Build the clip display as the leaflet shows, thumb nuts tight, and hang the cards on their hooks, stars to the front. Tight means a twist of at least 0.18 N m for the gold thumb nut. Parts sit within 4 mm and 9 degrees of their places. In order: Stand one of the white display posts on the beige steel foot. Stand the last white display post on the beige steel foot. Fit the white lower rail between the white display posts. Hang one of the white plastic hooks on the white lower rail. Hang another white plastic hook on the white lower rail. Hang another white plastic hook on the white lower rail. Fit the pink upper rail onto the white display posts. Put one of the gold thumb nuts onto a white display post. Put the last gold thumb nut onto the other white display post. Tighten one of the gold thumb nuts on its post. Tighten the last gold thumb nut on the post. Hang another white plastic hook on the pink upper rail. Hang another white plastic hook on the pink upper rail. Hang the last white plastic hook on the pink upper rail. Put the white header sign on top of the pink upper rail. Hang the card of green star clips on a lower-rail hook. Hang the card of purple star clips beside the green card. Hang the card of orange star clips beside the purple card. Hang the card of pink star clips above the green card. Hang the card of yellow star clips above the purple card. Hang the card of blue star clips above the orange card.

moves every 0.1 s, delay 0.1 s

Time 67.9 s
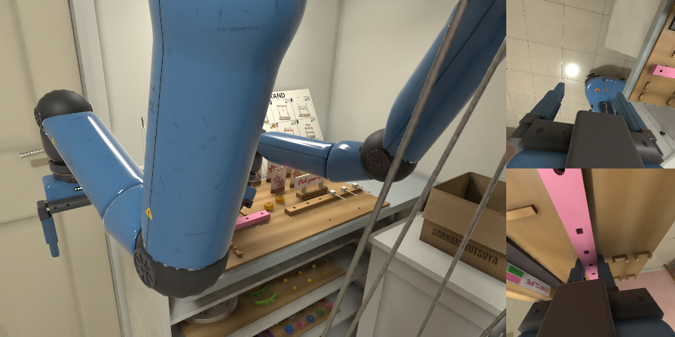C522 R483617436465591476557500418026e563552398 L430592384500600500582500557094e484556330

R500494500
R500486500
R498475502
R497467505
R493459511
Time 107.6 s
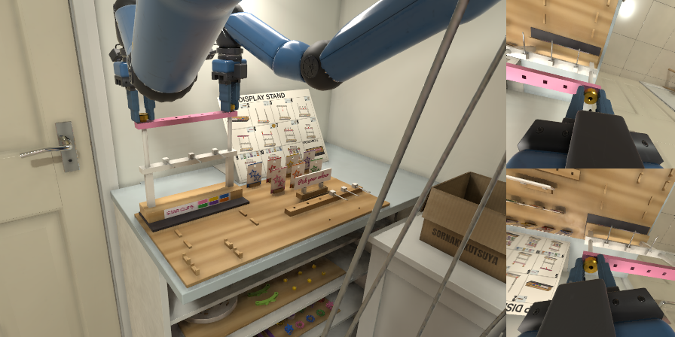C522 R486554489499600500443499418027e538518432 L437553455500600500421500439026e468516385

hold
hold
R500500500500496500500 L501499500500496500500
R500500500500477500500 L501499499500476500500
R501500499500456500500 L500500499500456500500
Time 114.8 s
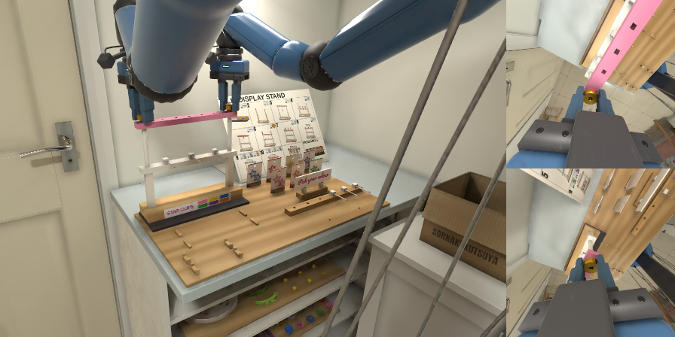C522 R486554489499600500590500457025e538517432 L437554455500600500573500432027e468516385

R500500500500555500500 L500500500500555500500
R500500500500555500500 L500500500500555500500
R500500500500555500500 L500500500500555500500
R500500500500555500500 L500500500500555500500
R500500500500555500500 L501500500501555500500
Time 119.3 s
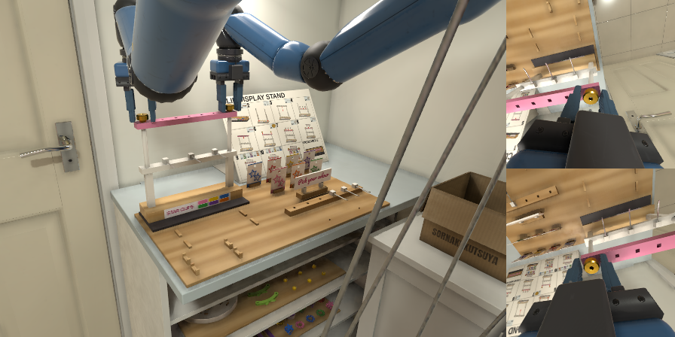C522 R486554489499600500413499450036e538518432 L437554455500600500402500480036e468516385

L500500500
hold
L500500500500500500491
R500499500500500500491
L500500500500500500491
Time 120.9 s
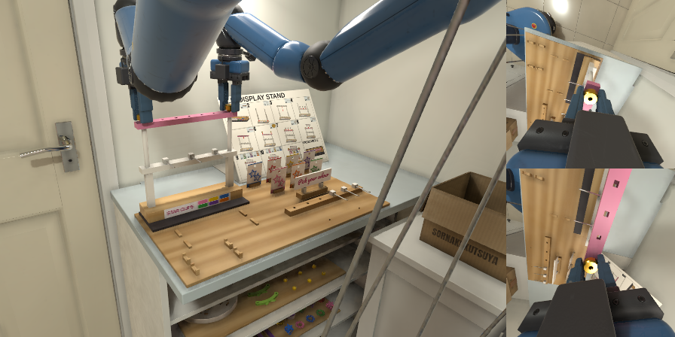C522 R486554489499600500418499558027e538518432 L437554455500600500441500580026e468516385

R500500500499552500500 L501500500500553500500
R500500500499552500500 L500500500500553500500
R500500500500553500500 L500500500500554500500
R500500500500553500500 L500500500500554500500
R501500500499553500500 L500500500500553500500
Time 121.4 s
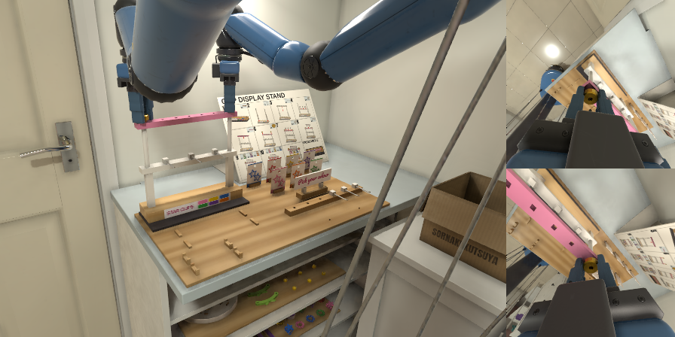C522 R486554489499600500504500600027e538518432 L437554455500600500537500593026e468516385

R501500500499553500500 L500500500500553500500
R500500499500553500500 L500500500500553500500
R500500499500553500500 L501500500500553500500
R500500500499553500500 L501500500500553500500
R500500500499552500500 L500500500500553499500
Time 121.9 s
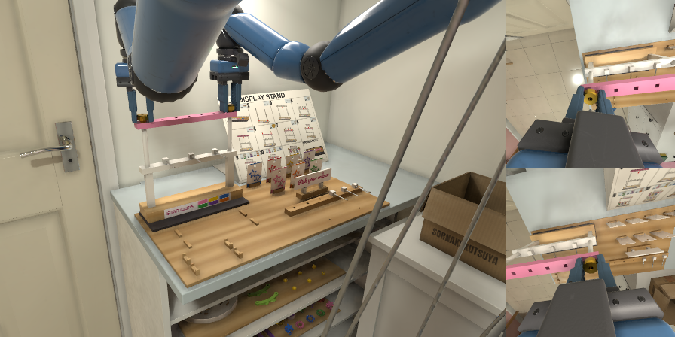C522 R486554489499600500587501550027e538518432 L437554455500600500598500518026e468516385

R500500500500553500500 L500500500500554499500
R500500500500553500500 L501500500500554500500
R501500500500553501500 L501500500500553500500
R501500500500549501500 L501500500500550500500
R501500500499531500500 L501500500500532500500
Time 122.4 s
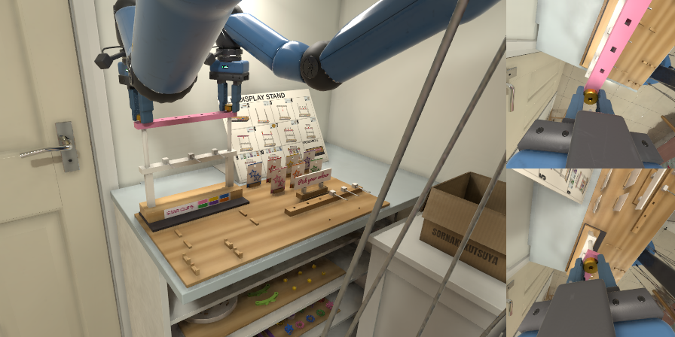C522 R486554489499600500589501454027e538518432 L436554455500600500568500427026e468516385

R500500500500511500500 L501500500500512500500
hold
R500500500500501500491 L500500500
hold
hold
hold
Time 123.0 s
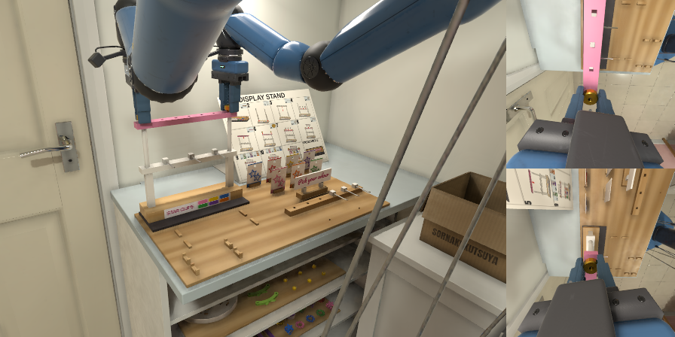C522 R486554489499600500573500432025e538518432 L437554455500600500545500411027e469516385

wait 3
R501501500
hold
hold
R500501500500518500500 L500500500500518500500
R500501500500535500500 L500500500500536500500
R500501500499542500500 L500500500500542500500
R500501500499544500500 L500500500500542500500
R500501500500545500500 L500500500500542500500
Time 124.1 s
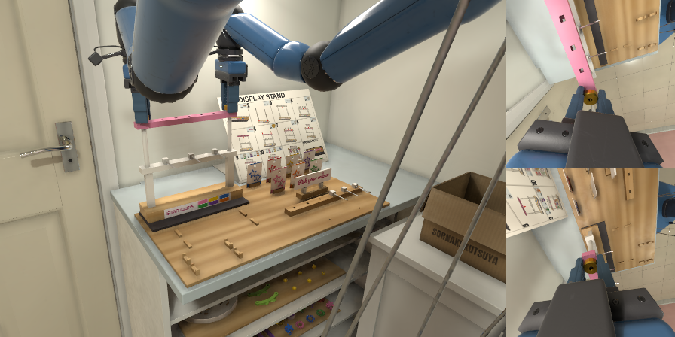C522 R486554489499600500541500409025e538518432 L437554455500600500504500400026e468516385

R500500500500542500491 L500500500500540500500
R500500500500526500500 L500500500500525500500
L500500500500509500500
L500500500500502500500
hold
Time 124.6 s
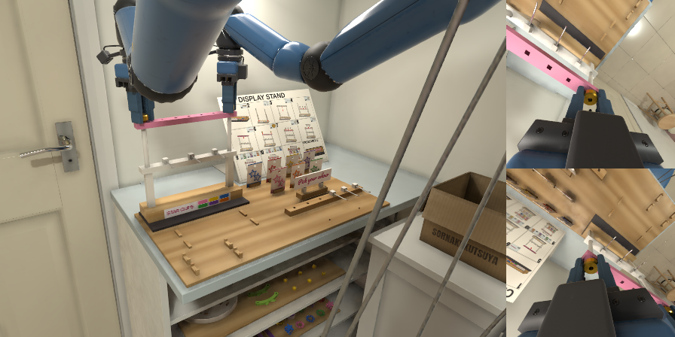C522 R486554489499600500486500401027e538518432 L437554455500600500453500412026e468516385

hold
hold
R501500500500500500515 L500500500500500500516
hold
hold
hold
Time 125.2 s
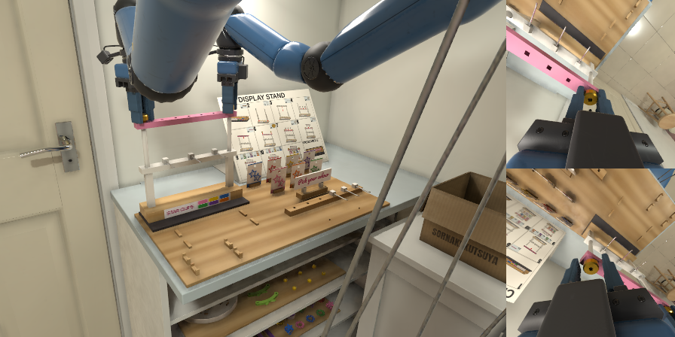C522 R486554489499600500486500401042e538518432 L437554455500600500452500412026e468516385

hold
hold
R500500500500488500500 L501499500500488500500
R500500500500467500500 L501499500500466500500
R500500500500453500500 L500500500500451500500
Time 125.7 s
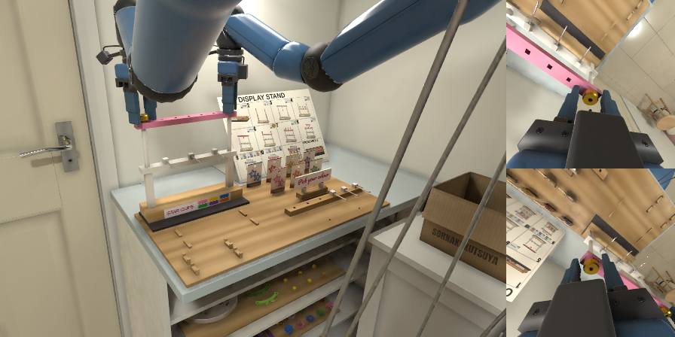C522 R486554489499600500493500400042e538518432 L437554455500600500459500409042e468516385

R500500500500449500500 L500500500500446500500
R500500500500448500500 L500500500500446500500
R500499500501447500500 L500499500500446500500
R500499499501459501500 L500499499500458500500
R500500499500481500500 L500499499500480500500
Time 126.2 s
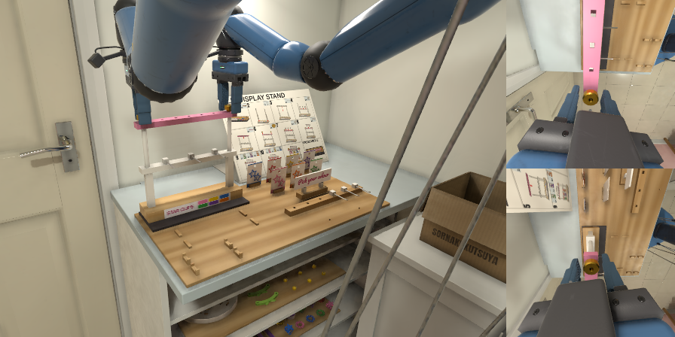C522 R486554490499600500577500436042e538518432 L437554455500600500553500415042e468516385

L500500499500495500500
R500499500500500500500
hold
hold
R500496499 L501495500
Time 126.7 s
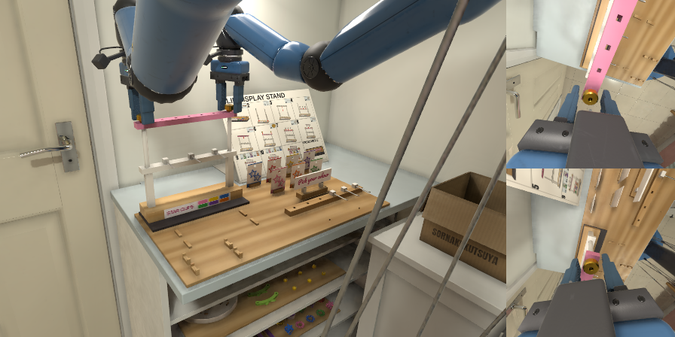C522 R486554489499600500587501450042e538518432 L437554455500600500567500426042e468516385

R500491499 L501490500
R500485500504500503500 L500485500502500501500
R501483501508500507500 L499484499506500503500
R509485499511500510500 L498487493511500505500
R519489497512499510500 L497491484514499506500
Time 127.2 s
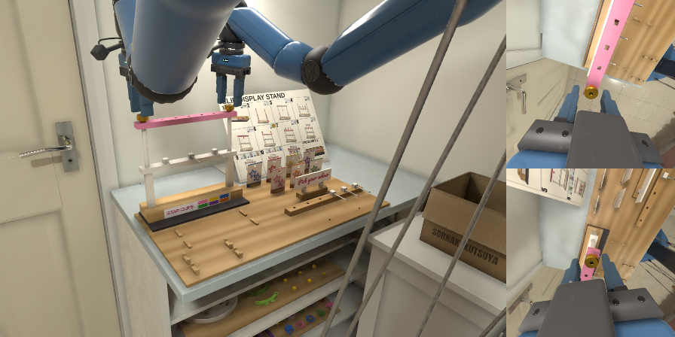C522 R486549490494600506586508450042e539520431 L436549455498600504567505426042e469517384

R530499495512495505500 L496496477513496505500
R538510495510491499484 L495501475510491503500
R540522496505488494500 L494507475507486500500
R539531498501486490500 L494513475504483497500
R538536498499484489500 L493516475503482496500
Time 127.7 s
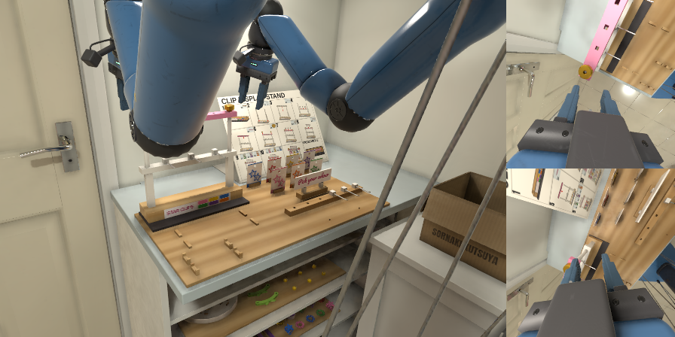C522 R502551488486596522591522465042e552537422 L434548444488596524575525438042e472534370

R539536497498484490500 L493517475502482496500
R538534497501484493500 L494517474501482496500
R538533497505484497500 L495516473501481496500
R538534497507484499500 L495516472501481496500
R537534498508483500500 L494516472500482495500
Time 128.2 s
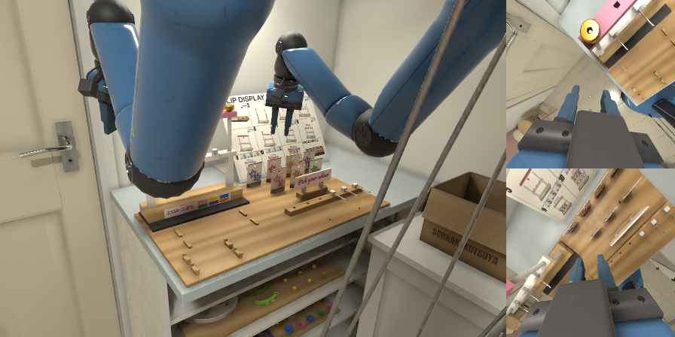C522 R523570487493597522600508494026e565548413 L431557430487596524593520469042e474543358

R537533499509483500500 L494516473500482495500
R536533499509484499500 L494517474500481496500
R536534498509484499500 L494517474499481496500
R536534498509483500500 L494516474499482496500
R536533498509483500500 L494516473499482496500
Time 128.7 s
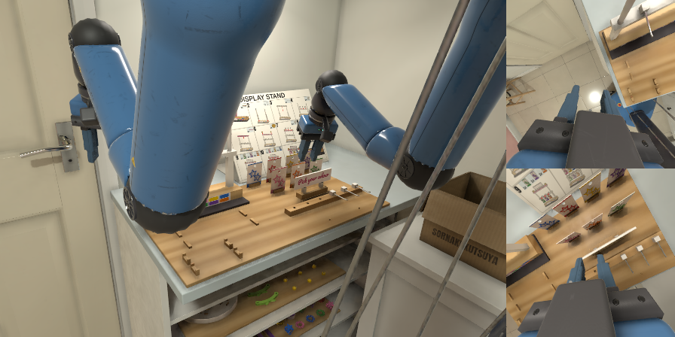C522 R543589487484593534596506527026e581556396 L428566415487597520599512504042e476549347

R535532498509484500500 L494516473498481496500
R530528498507486500500 L495516474498481496500
R524523499506489500500 L495516474498482496500
R517516499505492499500 L494516474498482496500
R510509499503495499500 L494515476498483496500
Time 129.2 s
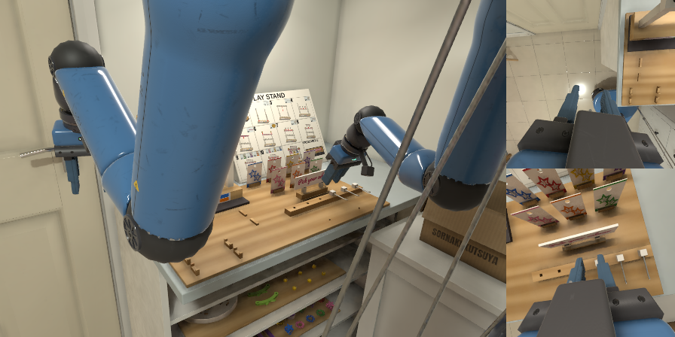C522 R561605487473587541585501553026e588559384 L426575400489599513592505538042e479553339

R504504500 L496512482498487497500
R501501500 L498507488499492498500
L499503494499496499500
hold
hold
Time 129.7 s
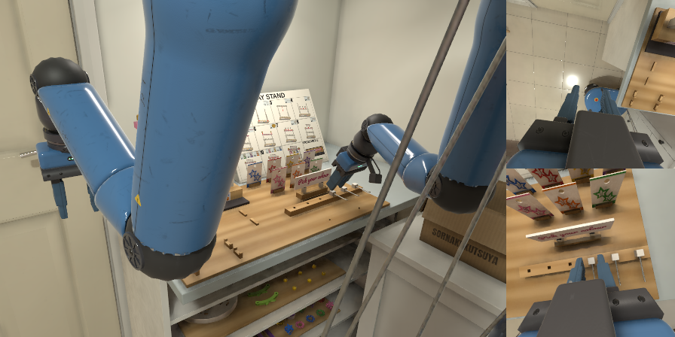C522 R563608487472586542582499557026e588559383 L424580391492599509582502557042e480555334

hold
R500503501
R499507501
R498511502
R498512503499500500474
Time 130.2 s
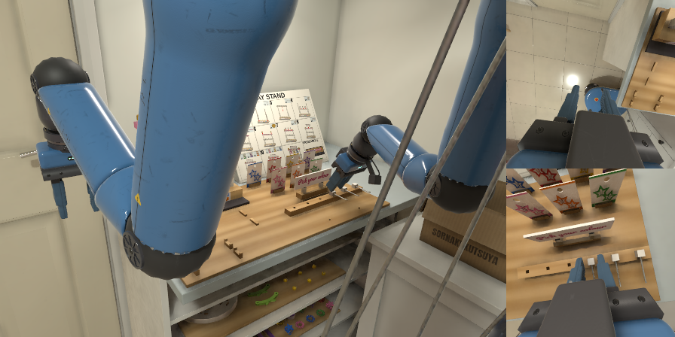C522 R563609487472586542582499557026e588559383 L424580391492599508582502557042e480555335

R499510503
R499506502
R500503500
hold
hold
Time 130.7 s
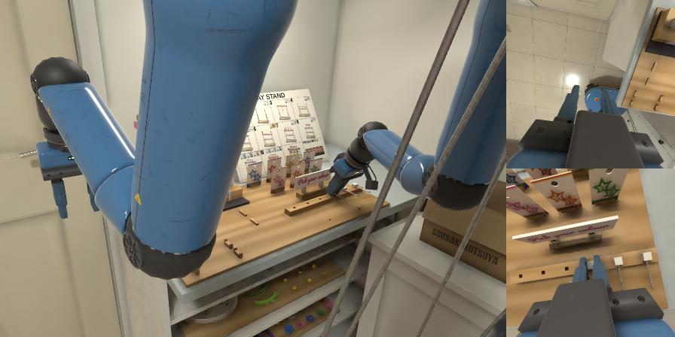C522 R563614488472587541582500557013e588559385 L424580392492599508582502557042e480554335

hold
R500493500
R499484499
R492475497
R482471494
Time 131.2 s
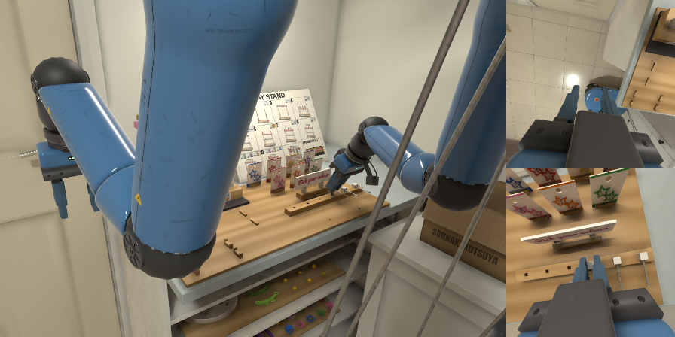C522 R562609488472587541582500557013e588559385 L424580392492599508582502557042e480555335

R470471491
R460473488
R456475487500500500500 L500500500
R456475487
R456475487
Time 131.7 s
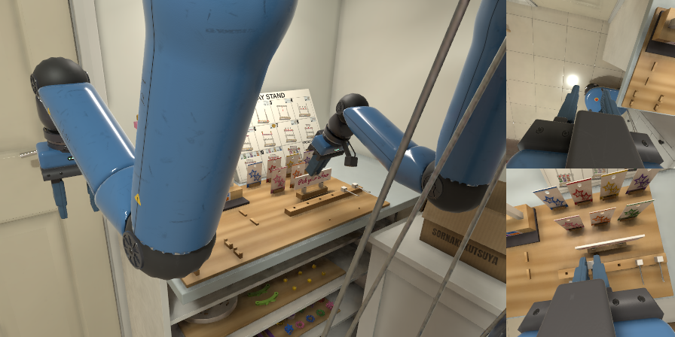C522 R543594482473587541582499557013e586559383 L424580391492599508582502557042e480555335

R456475487
R457475487
R457475487
R456475486
R456475486
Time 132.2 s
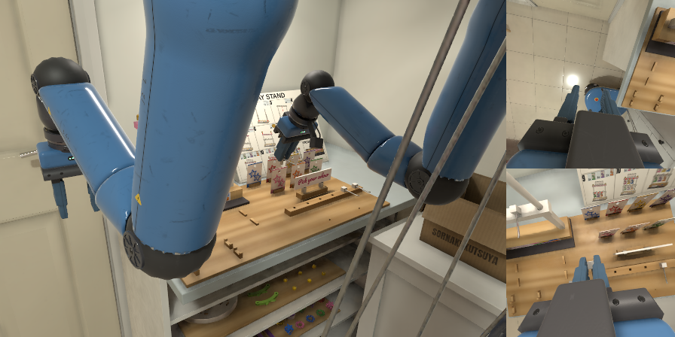C522 R519580474472587541582499557013e580558388 L424580392492599508582502557042e480555335

R456475487
R456475487
R456475487
R456475487
R456475486
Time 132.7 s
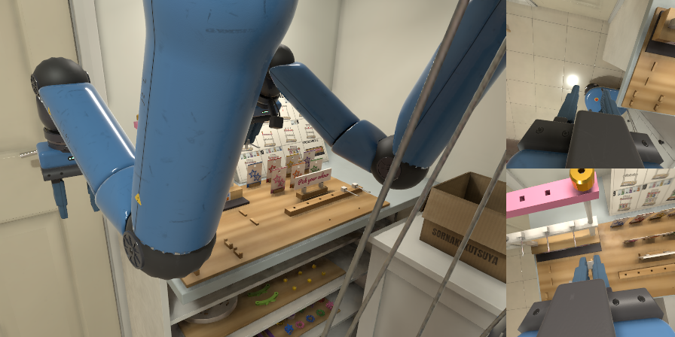C522 R495567466472587541582499557013e567554395 L424580392492599508582502557042e480555335

R457475486
R456475486500500501500
R456475487
R456475488
R456477491
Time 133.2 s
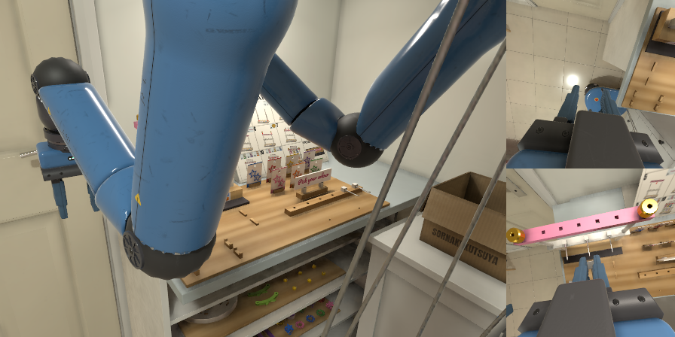C522 R471553458472587541583500556013e548546399 L424580392492599508582502557042e480555335

R455483499
R456489509
R465496515
R475502517501499501500
R485503515
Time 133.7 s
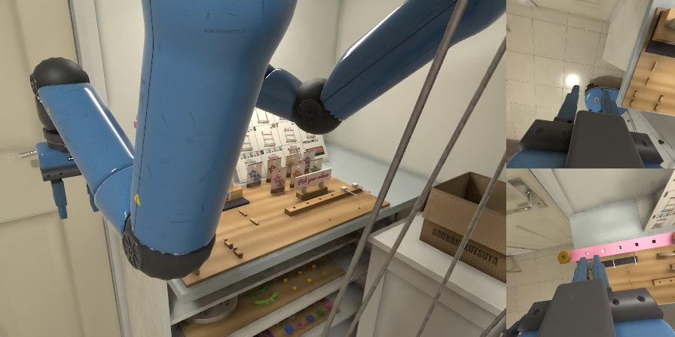C522 R449547460472587541582500557013e531532404 L424580391492599508582502557042e480555335

R493502510
R498501505
hold
hold
hold
R499502499
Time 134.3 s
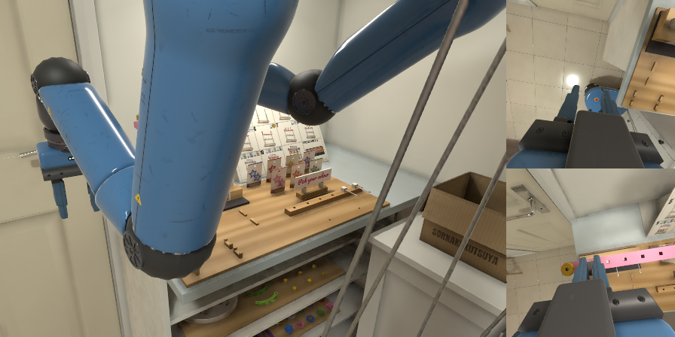C522 R446548463471586542582500557013e528529406 L424580392492599508582502557042e480555335

R499503498499501499500
R500505498
R500506499
R501509500
R501508500
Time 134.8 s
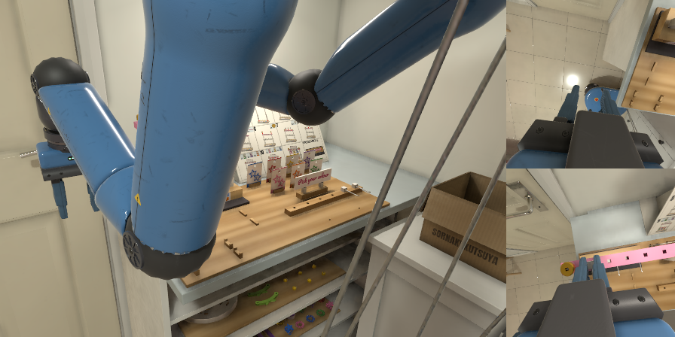C522 R445550463472587541583500556013e528529406 L424580392492599508582502557042e480555335

R501505500
R500502500
hold
hold
R500502500500500500513
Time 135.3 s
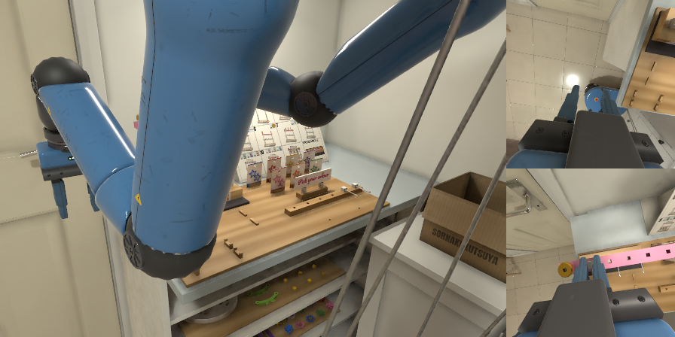C522 R445552463472587541583500556013e529530405 L424580391492599508582502557042e480555335

hold
hold
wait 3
R500500499
R502495497
R505489494
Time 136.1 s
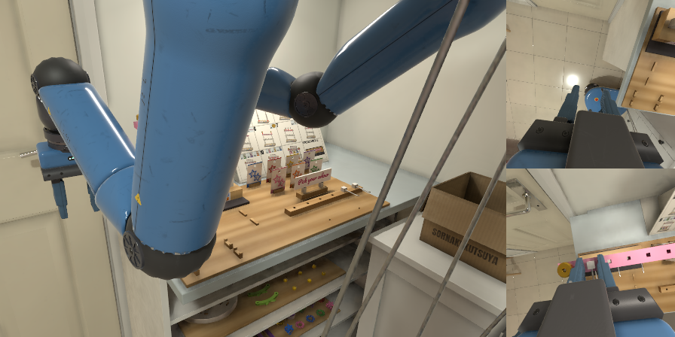C522 R445552463472587541583500556026e529530405 L424580392492599508582502557042e480555335

R512484487
R522484482
R536496489
R546510500
R550519509
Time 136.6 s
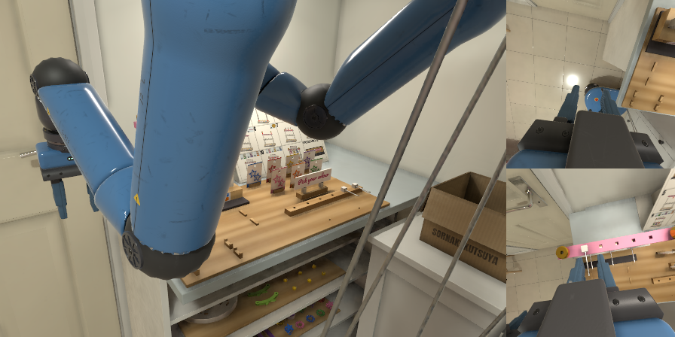C522 R455547457472587541583500556026e534536402 L424580391492599508582502557042e480555335

R549524514
R548526515
R547525514
R547524513
R548524513
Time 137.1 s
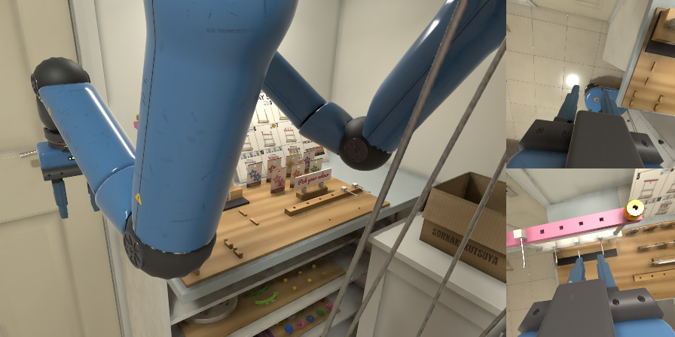C522 R481559464472587541583500556026e554549400 L424580392492599508582502557042e480555335

R548524514
R548525514
R547525514500499500500
R547524514
R547524514
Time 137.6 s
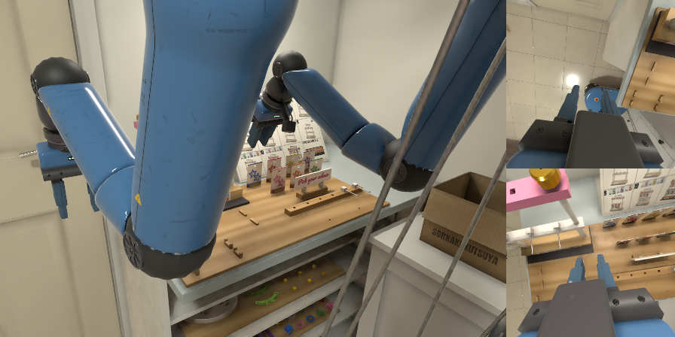C522 R507573473471587541582500557026e572556394 L424580392492599508582502557042e480555335

R547524513
R547525513
R548525513
R548524513
R547524514
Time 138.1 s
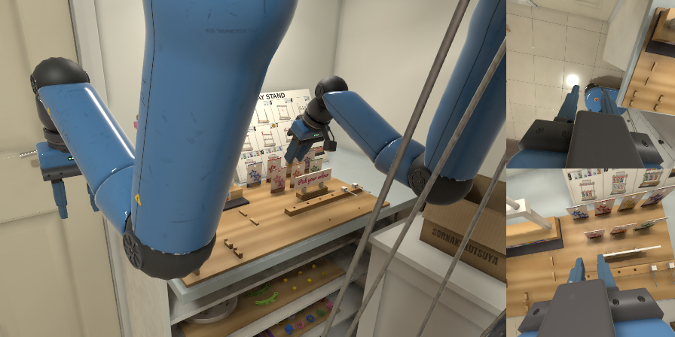C522 R533586481471587541582500557026e583558388 L424580391492599508582502557042e480555335

R547524514
R547524513
R546524513
R544523513
R538519511
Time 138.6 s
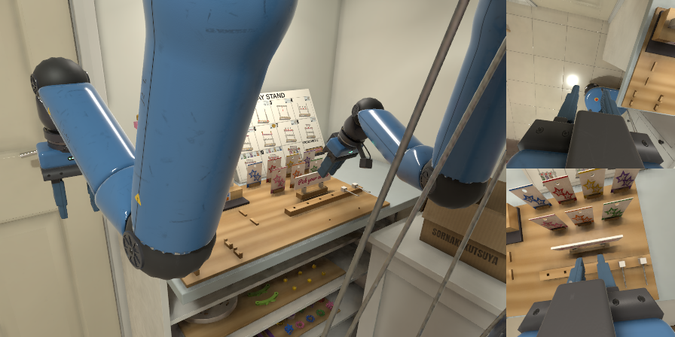C522 R559600489471587541582500557026e587558386 L424580392492599508582502557042e480555335

R530515509
R520510505
R512506503
R505502502
R502500500
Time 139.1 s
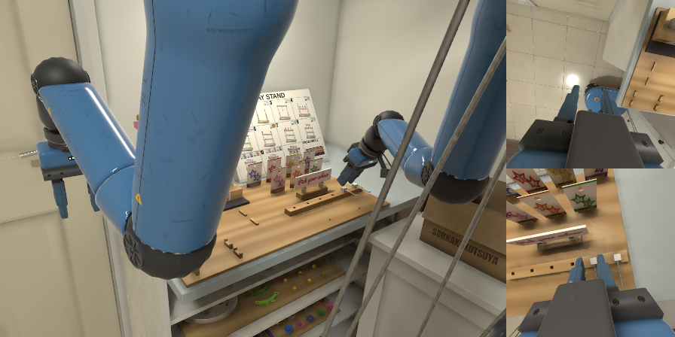C522 R573608494471587541582500557026e589558390 L424580392492599508582502557042e480555335

hold
hold
R499503501
R499507502
R499511503
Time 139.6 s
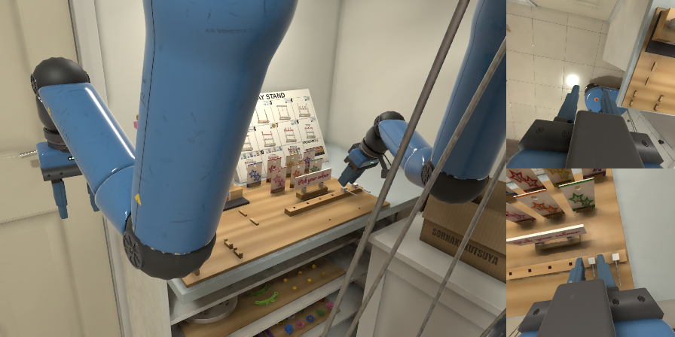C522 R573608494472587541582500557026e589558390 L424580392492599508582502557042e480555335

R499513503500500500474
R499510502
R499506501
hold
R500500500
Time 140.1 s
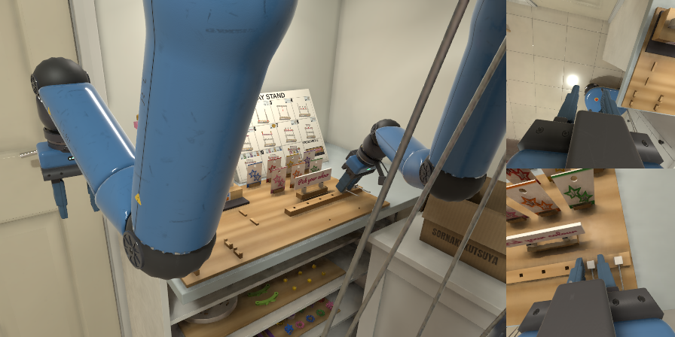C522 R573614495472587541582500557026e589558391 L424580392492599508582502557042e480555335

hold
hold
hold
hold
R500492500
R499482500
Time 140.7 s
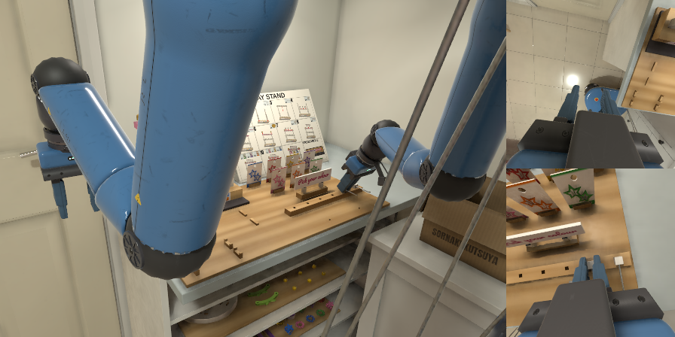C522 R573614495472587541582500557013e589558391 L424580392492599508582502557042e480555335

R491474497499500499500
R481470494
R468470490500500500500
R458472487
R454473487
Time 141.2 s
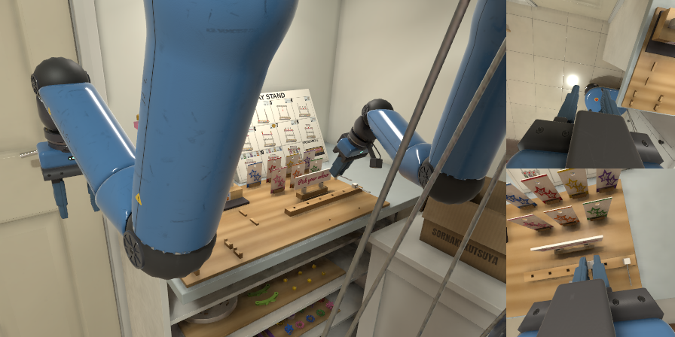C522 R562599492472587541582499557013e588558389 L424580392492599508582502557042e480555335

R454473487
R454473487
R455473487
R455473487
R455473487
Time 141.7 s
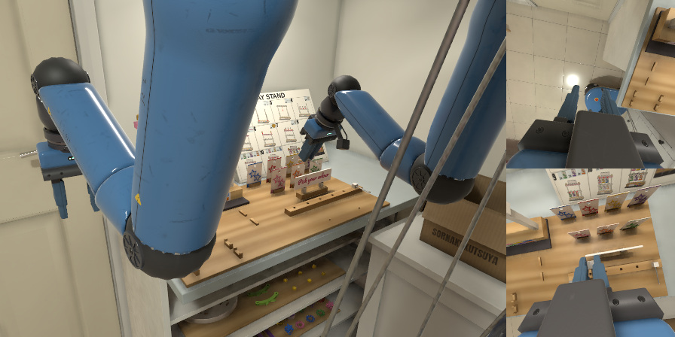C522 R537584484472587541582499557013e584558389 L424580392492599508582502557042e480555335

R454473487500500501500
R455473487
R455473487
R455473487
R455473487
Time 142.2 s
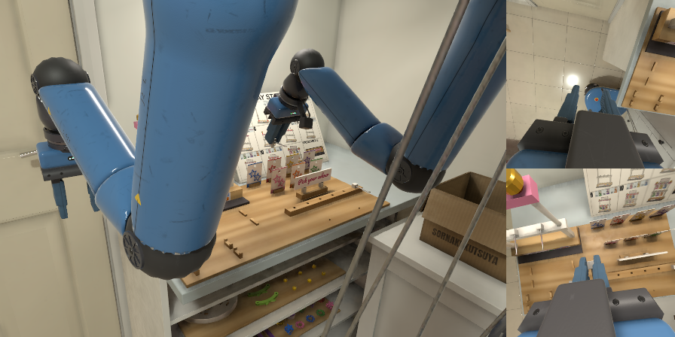C522 R513569476472587541582500557013e574556395 L424580392492599508582502557042e480555335

R454473486
R454473486
R454473487
R455473488
R454474490
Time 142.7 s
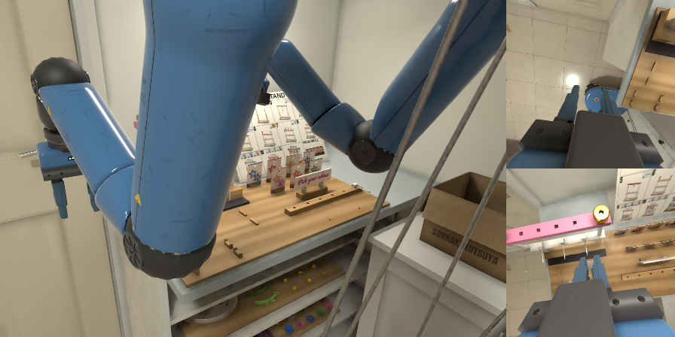C522 R488554468472587541582500557013e557549402 L424580392492599508582502557042e480555335

R453480498
R454487507
R462495514501500501500
R472501518
R484503516
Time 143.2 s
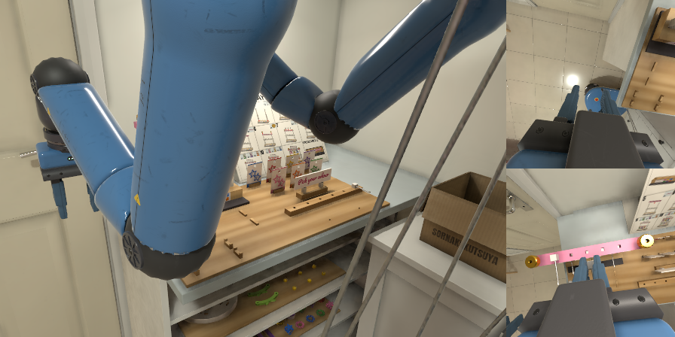C522 R464547469472587541583500556013e540538407 L424580392492599508582502557042e480555335

R492502511
hold
R500500501
hold
hold
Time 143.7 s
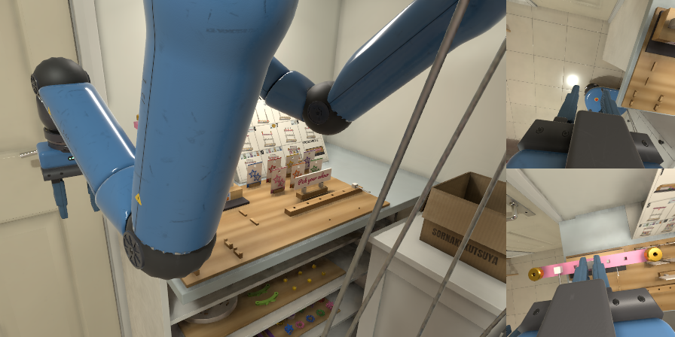C522 R460548473471586542582500557013e536534410 L424580392492599508582502557042e480555335

R500502500
R500504499499499500500
R500506499
R501507499
R501508499
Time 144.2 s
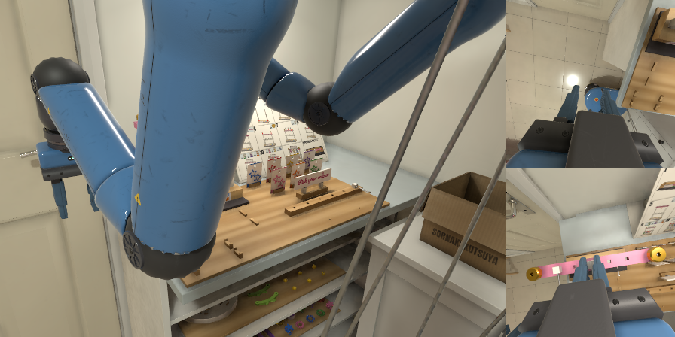C522 R460550473471587541582500557013e537535410 L424580392492599508582502557042e480555335

R500508500
R500505500
R500502500
hold
hold
R500502500500500499513
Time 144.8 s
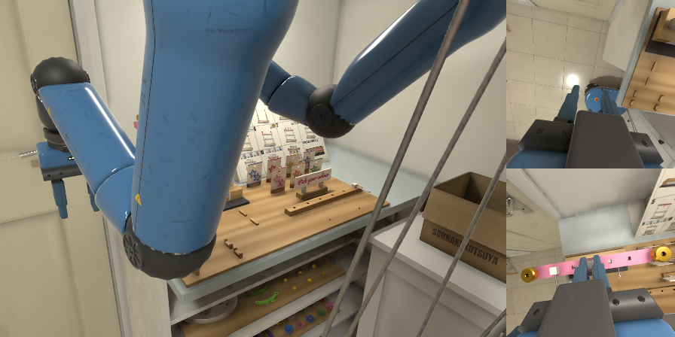C522 R460552473471586541582500557013e538536409 L424580391492599508582502557042e480555335

hold
hold
hold
hold
hold
